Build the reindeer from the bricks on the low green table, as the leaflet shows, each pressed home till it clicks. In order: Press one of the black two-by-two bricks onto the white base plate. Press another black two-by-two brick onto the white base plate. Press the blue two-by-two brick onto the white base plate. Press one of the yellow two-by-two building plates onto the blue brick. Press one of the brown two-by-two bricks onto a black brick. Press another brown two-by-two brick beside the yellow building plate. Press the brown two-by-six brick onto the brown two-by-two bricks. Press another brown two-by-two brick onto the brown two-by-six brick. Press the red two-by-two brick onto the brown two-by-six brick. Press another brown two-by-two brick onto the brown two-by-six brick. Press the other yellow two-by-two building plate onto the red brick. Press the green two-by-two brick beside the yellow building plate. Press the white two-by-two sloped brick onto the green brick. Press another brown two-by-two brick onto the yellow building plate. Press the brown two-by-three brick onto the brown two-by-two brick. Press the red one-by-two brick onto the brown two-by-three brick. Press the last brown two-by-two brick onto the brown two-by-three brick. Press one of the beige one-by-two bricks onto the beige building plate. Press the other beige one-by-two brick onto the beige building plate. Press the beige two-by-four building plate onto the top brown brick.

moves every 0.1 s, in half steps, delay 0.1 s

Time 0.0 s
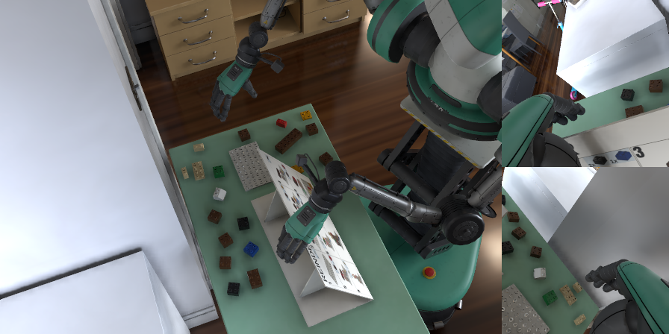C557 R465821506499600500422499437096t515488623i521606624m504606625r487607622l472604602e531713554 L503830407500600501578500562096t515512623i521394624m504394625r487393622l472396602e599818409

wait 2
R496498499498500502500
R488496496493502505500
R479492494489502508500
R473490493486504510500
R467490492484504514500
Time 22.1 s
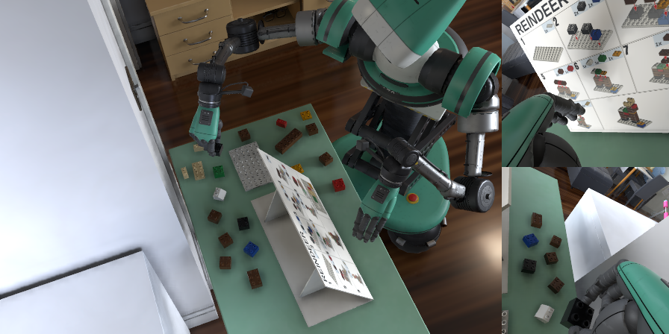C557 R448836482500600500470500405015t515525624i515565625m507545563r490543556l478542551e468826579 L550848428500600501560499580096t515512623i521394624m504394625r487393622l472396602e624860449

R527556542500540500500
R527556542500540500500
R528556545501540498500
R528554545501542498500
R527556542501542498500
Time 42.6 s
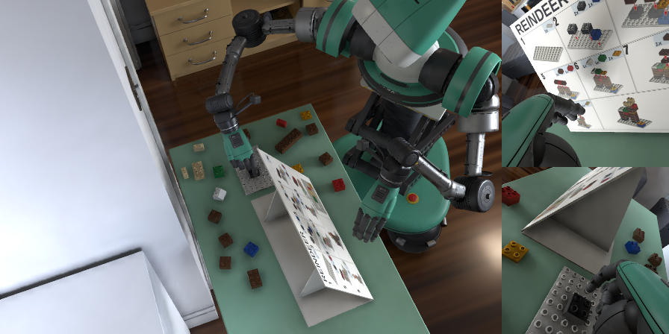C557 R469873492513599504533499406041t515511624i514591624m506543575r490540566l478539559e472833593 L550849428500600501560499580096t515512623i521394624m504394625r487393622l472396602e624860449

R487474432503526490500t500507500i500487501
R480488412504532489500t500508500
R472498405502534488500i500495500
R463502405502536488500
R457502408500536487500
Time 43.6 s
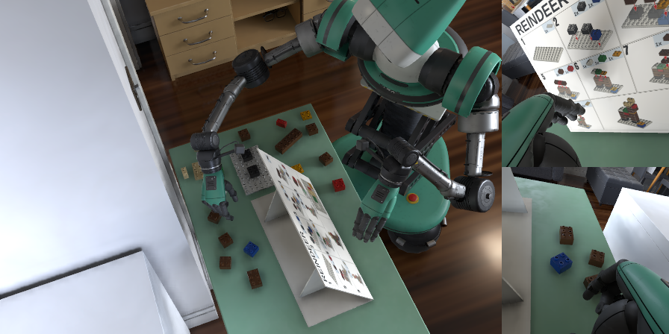C557 R457871449534594493478500402029t515516624i515577625m506543574r490540566l478539559e473839555 L550848428500600501560500580096t515512623i521394624m504394625r487393622l472396602e624860449

R507520404495536488500
R523510408495536488500
R539496421494536490500
R554480452491534491500
R556476480492528493500
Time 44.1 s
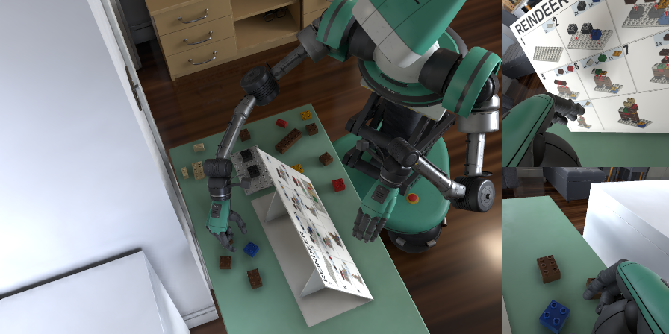C557 R462873426540589478450501413029t515516624i515577625m506543574r490540566l478539559e480839538 L550849428500600501560499580096t515512623i521394624m504394625r487393622l472396602e624860449

R542494498494520494500
R523514499497512496500e497508514
hold
hold
hold
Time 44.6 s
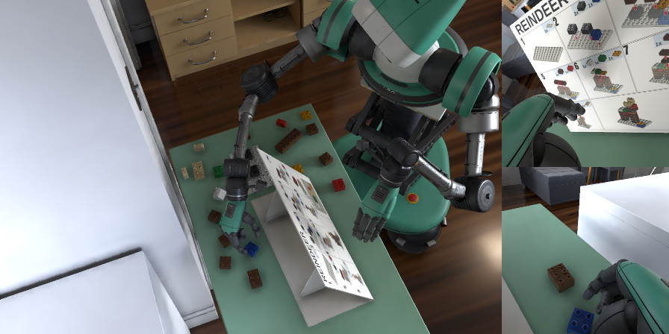C557 R469873424539587470439500421029t515516624i515577625m506543574r490540566l478539559e479842542 L550849428500600501560499580096t515512623i521394624m504394625r487393622l472396602e625860449

R497522501i500498500
R493544501499500497500t500503500i500495500
R496546500t500504500i500495500
R497526501t500504500i500494500
R502510501t500504500i500494500
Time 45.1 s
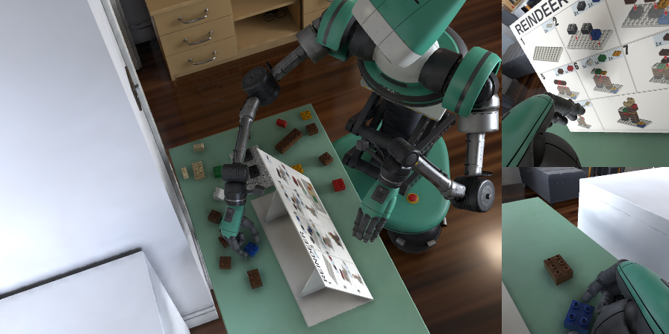C557 R468880424541586470439501420024t515519624i515573626m506543574r490540566l478539559e480844542 L550849428500600501560499580096t515512623i521394624m504394625r487393622l472396602e625860449

Rt500504500i500494500
Rt500504500i500494500
Rt500504500i500494500
Rt500506499i501492498
Rt502522494i504478492m500500497r500501498l501500498
Rt504536486i507466484r500500497
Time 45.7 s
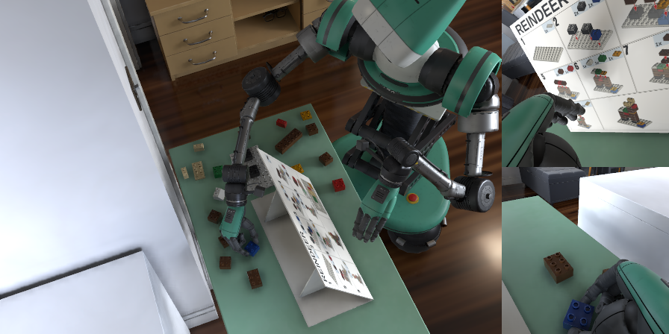C557 R469881424541586470439501421017t515523625i515566626m506543574r490540566l478539559e481845542 L550848428500600501560500580096t515512623i521394624m504394625r487393622l472396602e624860449

Rt505541482i507463480m500500497r500500497l501500497
Rt505542482i508462480m500500497r500500497
Rt505541482m500500497r500500497l500500498
R500496500i508461480m500500497r500500497l500500498
R499478502m500500497r500500497l500501498
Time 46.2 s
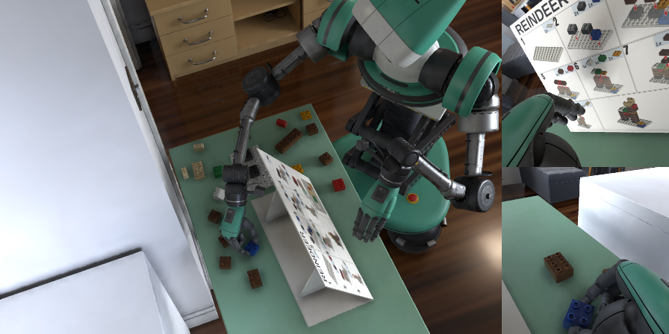C557 R469881424541586470439501420014t515525624i515565625m506544569r490540562l479540556e481845542 L550848428500600501560499580096t515512623i521394624m504394625r487393622l472396602e624860449

R494460506500504500500
R476452528500512500500m500500497r500501497l500501498
R455458553500518500500
R443472576500522500500m500500497l500501498
R442490589500526500500m500501498r499501499e470494588
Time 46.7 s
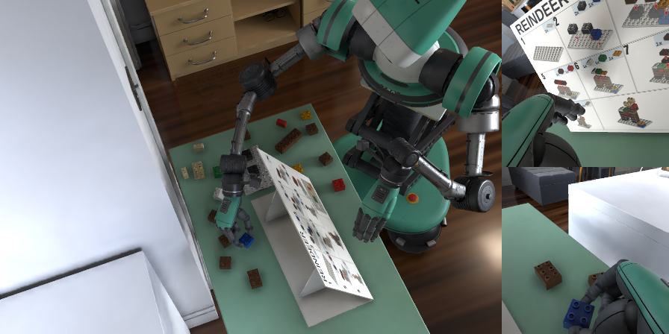C557 R464872429538586467434500425014t515526624i515565625m506544565r490541558l479541552e477843547 L550849428500600501560499580096t515512623i521394624m504394625r487393622l472396602e624860449

R450508600500528500500
R461520604500526500500
R485516608501526498500t504540482r500502499
R507508609501526498500
R531494606501526498500
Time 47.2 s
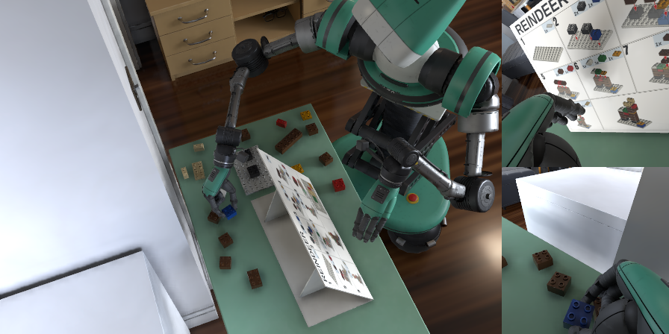C557 R453874454529586458418500443014t515526624i515565625m506545563r490542556l478542551e472842572 L550849428500600501560499580096t515512623i521394624m504394625r487393622l472396602e624860449

R548488599503524499500
R560482583502522501500e505458575
R559486564500520500500
R543504539501514498500
R523522520501510498500
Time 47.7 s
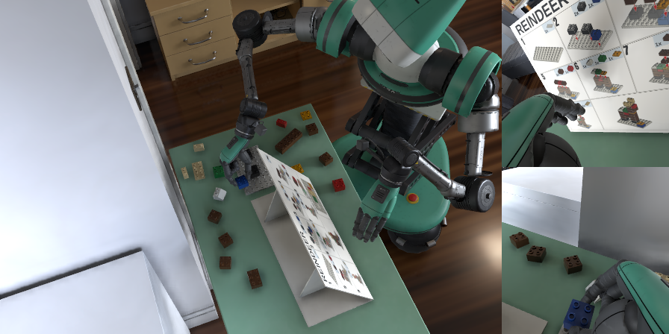C557 R463871476519586453408499462014t515526624i515565625m506545563r490543556l478542551e473834594 L550848428500600501560500580096t515512623i521394624m504394625r487393622l472396602e625860449

R508522507
R504510502
hold
hold
hold
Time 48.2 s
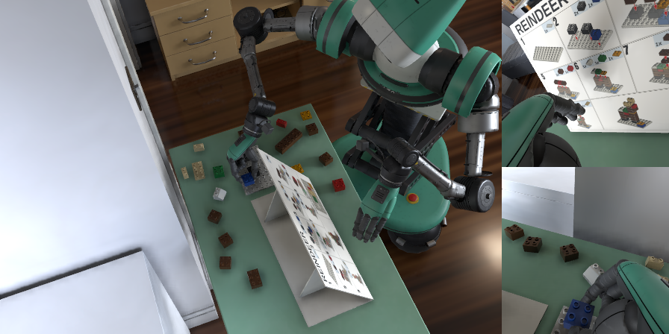C557 R466875479517586452406500466014t515526624i515565625m506545563r490543556l478542551e474834596 L550848428500600501560500580096t515512623i521394624m504394625r487393622l472396602e624860449

R501510485499500497500
R502518471498502495500
R504516475
hold
hold
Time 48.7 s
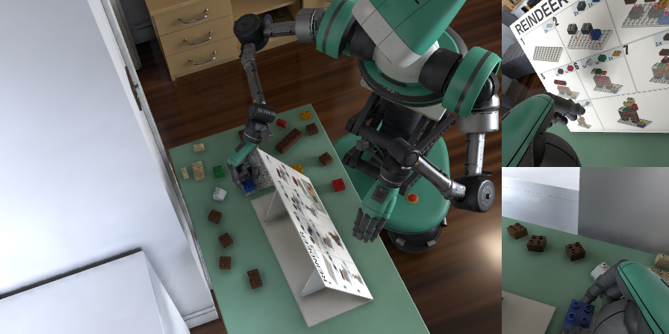C557 R467877475519586452406502467014t515526624i515565625m506545563r490543556l478542551e473837592 L550849428500600501560499580096t515512623i521394624m504394625r487393622l472396602e625860449

hold
hold
R498502499
R498504499
R500508500
R502510501
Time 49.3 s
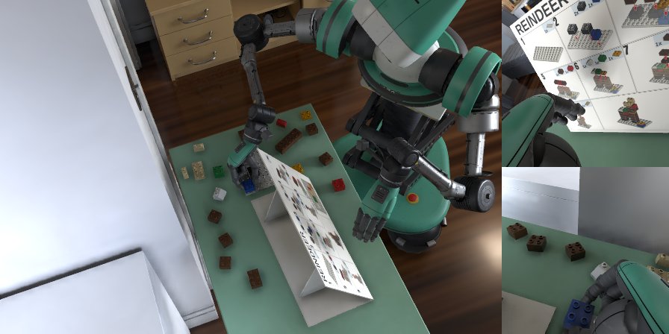C557 R467878475519586452406502467014t515526624i515565625m506545563r490543556l478542551e473838592 L550849428500600501560499580096t515512623i521394624m504394625r487393622l472396602e625860449

R500514500
R499516502
R499522502500500500500
R499526502
R500522500
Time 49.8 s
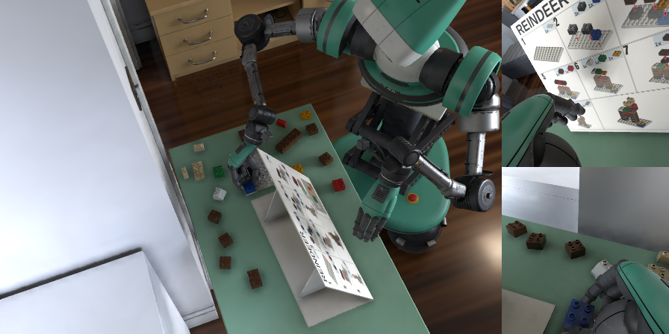C557 R467880475519585451406501466014t515526624i515565625m506545563r490543556l478542551e474838592 L550848428500600501560500580096t515512623i521394624m504394625r487393622l472396602e625860449

R500522500
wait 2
R500514500t501522494i503478493
R500508500t499500500i500499500
R500504500t500499500i500501500
R500500500t500499500i500502500
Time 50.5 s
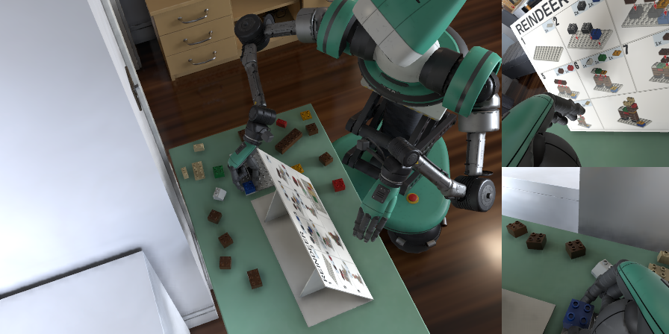C557 R467880475519585451406501466016t516524624i515566626m506545563r490543556l478542551e474838593 L550849428500600501560500580096t515512623i521394624m504394625r487393622l472396602e625860449

Rt500499500i500502500
R501494498t500498500i500502500
R500484500t500493500i501507500m500499504r500498503l500498502
R500470500t499495500i500506500m500500506r500497504l501497503
R500456500t500498500m500500506r500498506l501498505
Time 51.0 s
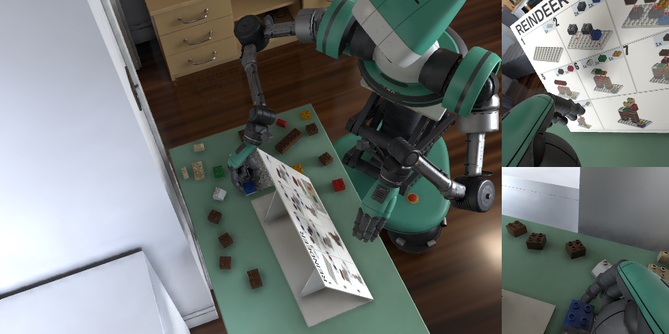C557 R467879475519585451406502466022t516520625i515571626m506544564r490542557l478541552e474838592 L550848428500600501560500580096t515512623i521394624m504394625r487393622l472396602e624860449

R500448500t500501500m500500506
R500452500m500499505l500500503
R502466501r500500502
R500482500m500500502r500500502l500500502
R500494500r500500502
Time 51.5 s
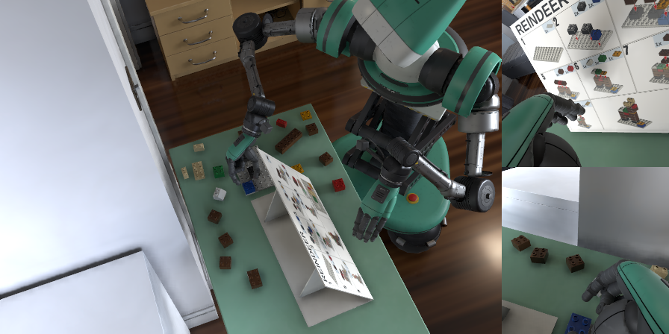C557 R467868475519585451406502466026t516518625i515575626m506543573r490540563l478539557e473836592 L550848428500600501560500580096t515512623i521394624m504394625r487393622l472396602e624860449

Rr500500502l501500502
hold
Ri500501500r500500501
Rt500497501i500505501
Rt499488501i499515501
Rt500477500i500523499
Rt500475498i501523497
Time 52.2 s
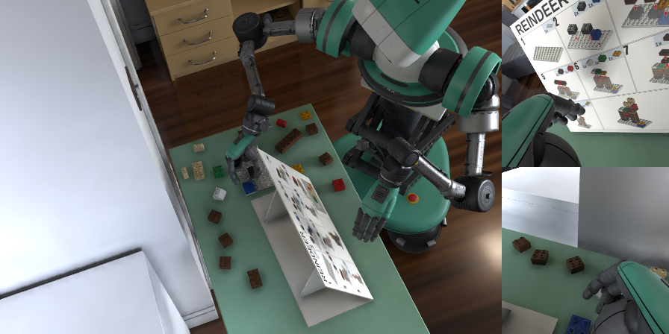C557 R467867475519585451406502466034t515514625i515582627m506543574r490540566l479539560e473836592 L550848428500600501560500580096t515512623i521394624m504394625r487393622l472396602e624860449

Rt500482497i501515497
Rt500491498
hold
Ri500501500
hold
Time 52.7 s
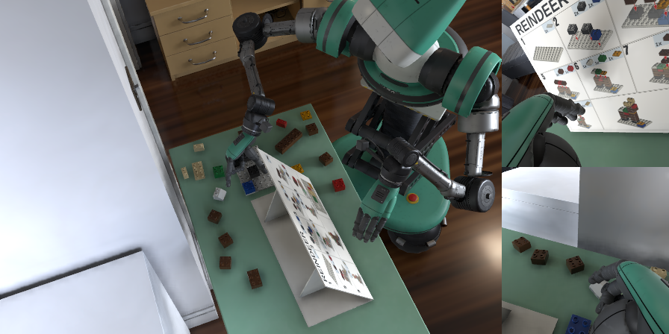C557 R467867475519585451406502466072t515488623i515605624m506543574r490540566l479539560e473836592 L550848428500600501560500580096t515512623i521394624m504394625r487393622l472396602e624860449

hold
R517500507505498503500t500502501i500498501e497494496
R535502515513498505500t500507502i500492502e496496491
R557504522520498509500t500512501i500489501
R571506525526498512500t500512501i500488501
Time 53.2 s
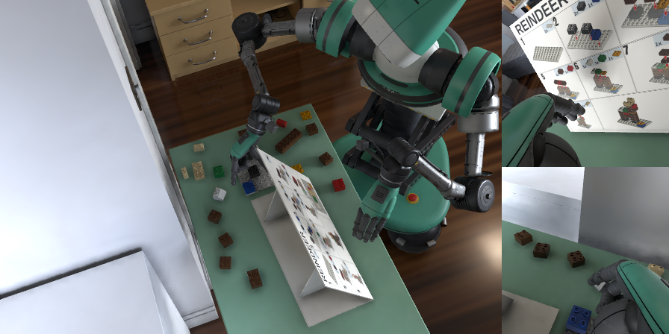C557 R471868477517588457406502466064t515492624i515600625m506543574r490540566l479539560e472835591 L550849428500600501560499580096t515512623i521394624m504394625r487393622l472396602e624860449

R584508530530496512500t500509498i500488493
R591510534532496513500t500507494i500488487
R595512536534496514500t500509488i501489483
R594512533534496514500t501511484i501492489
R584516530532496513500t500508489i500497495e508528418
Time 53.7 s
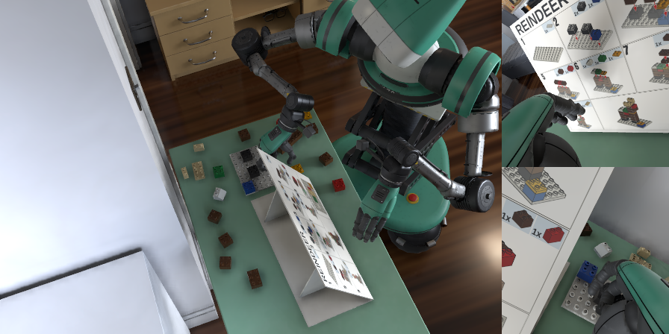C557 R490871485509597478407500464039t515508619i516580612m506543574r490540566l479539560e472841580 L550848428500600501560500580096t515512623i521394624m504394625r487393622l472396602e624860449

R571520525527496513500t500505493i500498499e511520426
R548526517520498509500t499500500i500498499e507510449
R527528510513498505500t500505499i501493498m500500498r500500498l500501498e505502471
R509520505t501502499i500500501m499500500r500500501l500501500e501498489
Rt501501499i500502501m500500501r500500501e499498497
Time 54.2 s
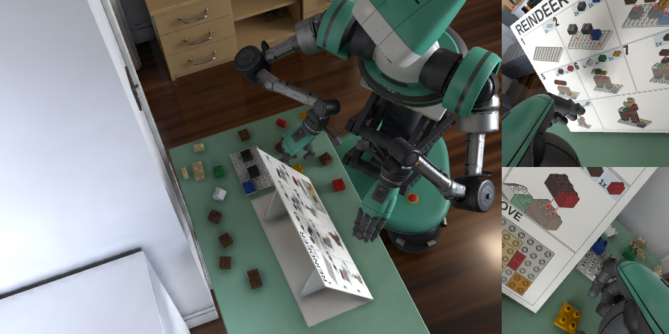C557 R505877491499600499408499461025t515518607i517572606m506544573r490540565l479539559e474845565 L550848428500600501560500580096t515512623i521394624m504394625r487393622l472396602e624860449

R500500500m500500501r500500501l500500501
hold
hold
hold
R498520499
R498538499
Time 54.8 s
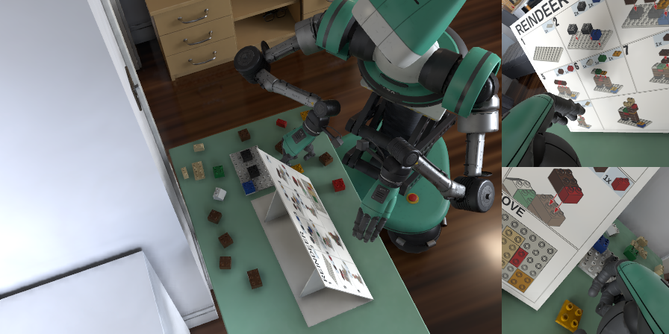C557 R505877491500600499408499461027t516518607i517575608m506543574r490540566l479540560e474845565 L550848428500600501560500580096t515512623i521394624m504394625r487393622l472396602e624860449

R498544499
R500534500
R500524500
R500516500
R500508500
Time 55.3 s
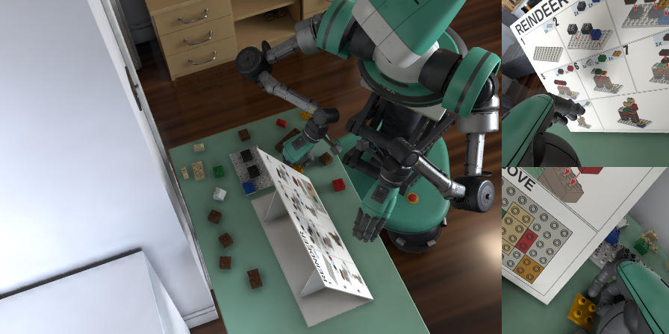C557 R505886491500600500408500461027t516518607i517575608m506543574r490540566l479540560e475848567 L550848428500600501560500580096t515512623i521394624m504394625r487393622l472396602e624861449

hold
hold
Rt500505500i500495501
hold
hold
Ri501495500
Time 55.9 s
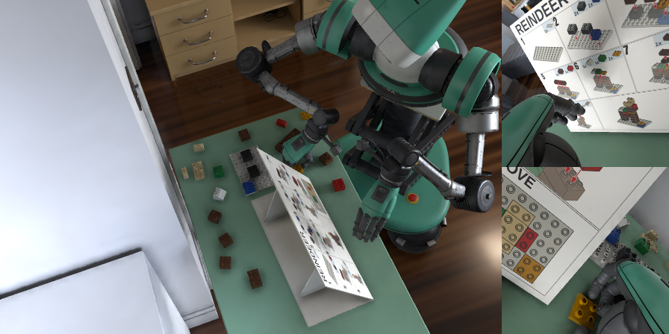C557 R505887491499600499408499461021t516522607i517572607m506543574r490540566l479540560e475848567 L550849428500600501560499580096t515512623i521394624m504394625r487393622l472396602e624861449

Ri501495500
Rt500499500i500495500
R502502501t500498500i499500500
Rt500502499i500498499m500500499r500500499l500500499
Rt501507498i501495498m500500497r500500497l500500497
Rt501509498i501492497l501500497
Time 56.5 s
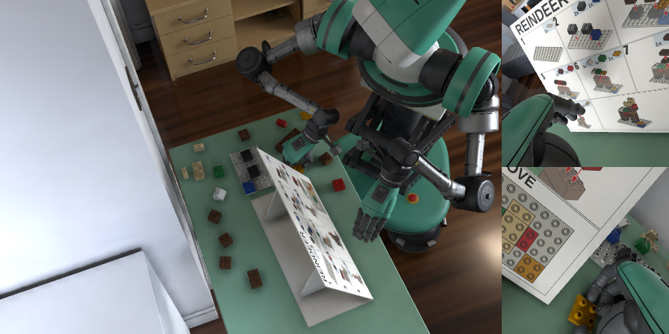C557 R505887491500600499408499461018t516522606i517567607m506543574r490540566l479540559e475848567 L550848428500600501560500580096t515512623i521394624m504394625r487393622l472396602e624861449

Rm500500497r500500497
Rt501509498i502490497m500500497r500500497l501501498
Rm500500497l500500498
Rm500500497r500500497l500500498
Rm500500497l500500498
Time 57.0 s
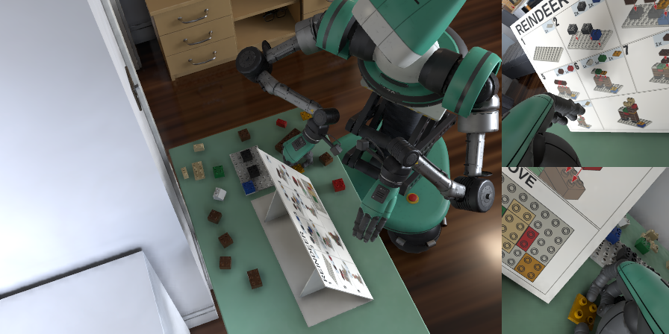C557 R505887491500600499408499461016t517525606i518567607m506544569r490540562l479540556e475848567 L550848428500600501560500580096t515512623i521394624m504394625r487393622l472396602e624860449

R500494500m500500497r500501497l500501498
R500478500500496500500
R497464501500488500500m500500497r500501498l500501498
R490462506499478502500
R482468513500468500500e482456549
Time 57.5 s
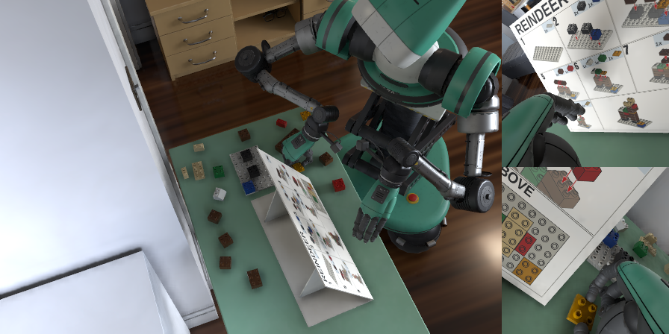C557 R505884491500600500409500460016t517525607i518567608m506544565r490541558l478541553e474847568 L550849428500600501560499580096t515512623i521394624m504394625r487393622l472396602e624861449

R473474517500464500500m500501499r499501499l500501499e482448570
R467478514500462500500
R463482505500460500500
R461484497500460500500
R460488490500460500500
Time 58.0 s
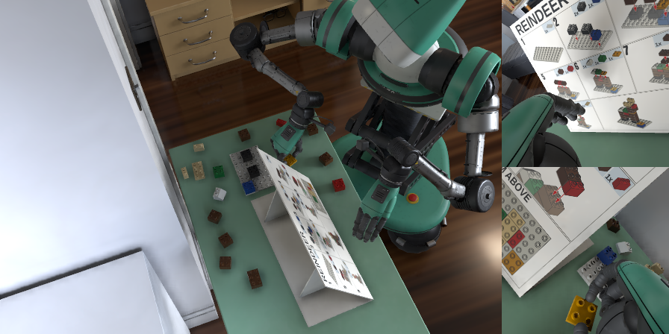C557 R498877494499600500426500432016t517525607i518567608m506545563r490542556l478542551e471835583 L550848428500600501560500580096t515512623i521394624m504394625r487393622l472396602e624860449

R461490483498462499500
R461490479498462499500
R462492477500462500500
R463494475499460502500
R464494474498460499500
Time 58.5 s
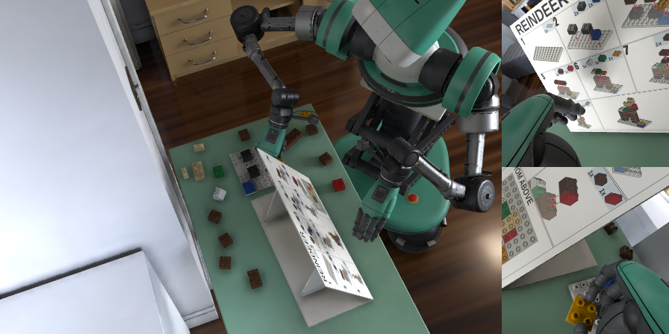C557 R488874490500600500454500411016t517525607i518567608m506545563r490542556l478542551e471829593 L550848428500600501560500580096t515512623i521394624m504394625r487393622l472396602e624860449

R464494474498462499500
R466494475500462500500
R466494475499460502500
R464494474497460501500
R465496472498462499500
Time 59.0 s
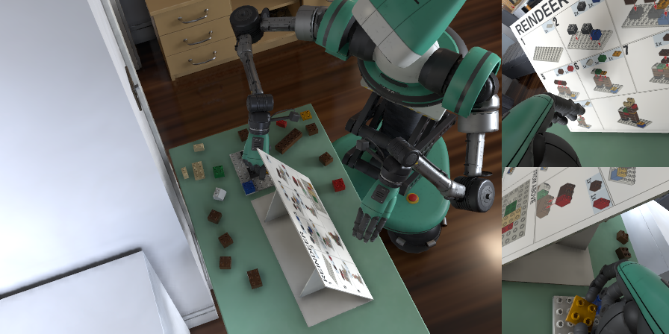C557 R480873484500600500483500401016t517525607i518566608m506545563r490542556l478542551e471828591 L550848428500600501560500580096t515512623i521394624m504394625r487393622l472396602e624860449

R464498474500462500500e493504467
R467500473499460502500
R468502476499462502500
R473506478499466502500
R479512484499474502500
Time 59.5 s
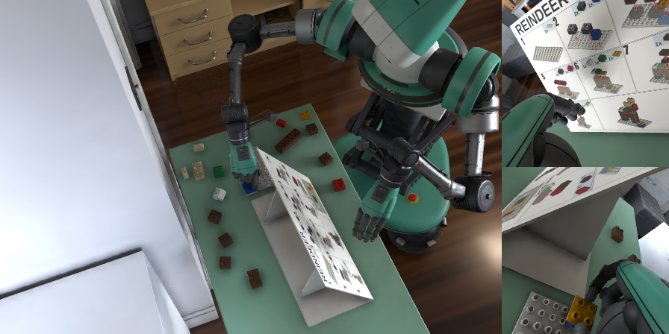C557 R470873476501600499521499402016t517525607i518566608m506545563r490542556l478542551e469830583 L550848428500600501560500580096t515512623i521394624m504394625r487393622l472396602e624861449

R489518492500482500500
R495518497500490500500
hold
hold
hold
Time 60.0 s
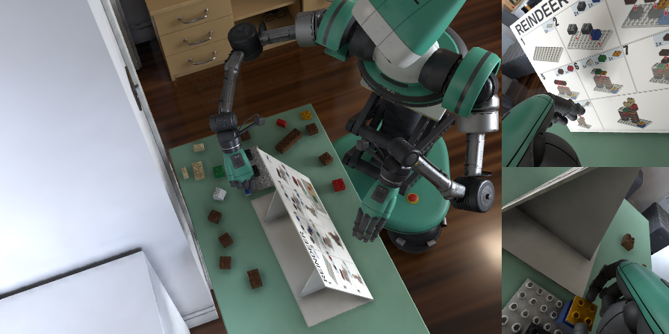C557 R467876474501600499535499406016t517525607i518566608m506545563r490542556l478542551e469833578 L550848428500600501560500580096t515512623i521394624m504394625r487393622l472396602e624861449

R498502499509502491500
R496504498518504485500
R496506495522506480500
R497506496521506482500
R499502497514504487500
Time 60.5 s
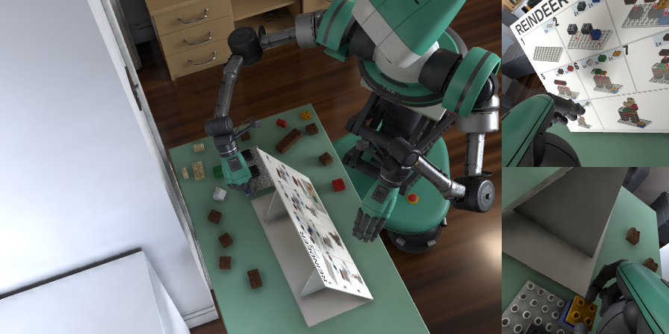C557 R467877474509599509533505406016t517525607i518566608m506545563r490542556l478542551e469833573 L550849428500600501560500580096t515512623i521394624m504394625r487393622l472396602e624861449

hold
hold
hold
R500502500
R500506500
